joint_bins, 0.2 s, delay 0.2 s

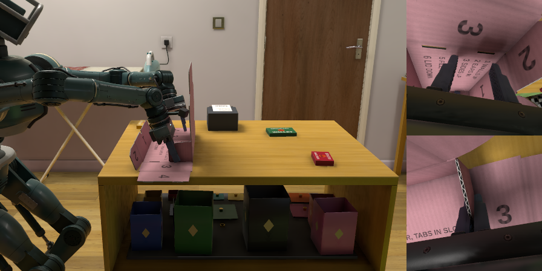R joints 104 21 -114 72 -88 61 -132, 632 -121 18, 37 3 -93, 7 -100 0, 2. L joints 80 37 -75 81 -91 67 -40, 598 119 39, 30 -45 -84, 95 19 23, 50. Torso joints 276. Base. Camera 830 -1386 483, -8 95 -29, 100 9 0

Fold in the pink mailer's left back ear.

128 128 128 128 128 128 128 0 122 141 136 121 138 125 90 116 128 128 128 128
